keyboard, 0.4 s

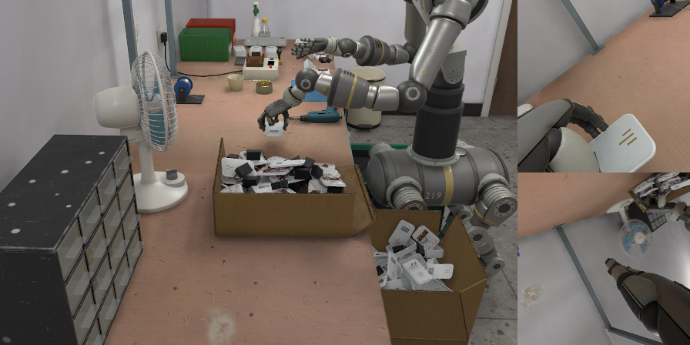R 137 552 2044, -88 -36 31, -38 13 -92, 25, tips 47 87 62, 23 122 80, 4 129 86, -15 122 82, -33 103 72. L 47 721 1624, 0 99 14, 100 0 -5, 53, tips 13 -8 105, 20 -74 105, 5 -75 105, -9 -35 47, -18 -35 42. Camera 1533, 0 48 88, 100 1 0

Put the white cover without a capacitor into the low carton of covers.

R> x1 L> d3 r12 s16 k1 q1 j1 x15
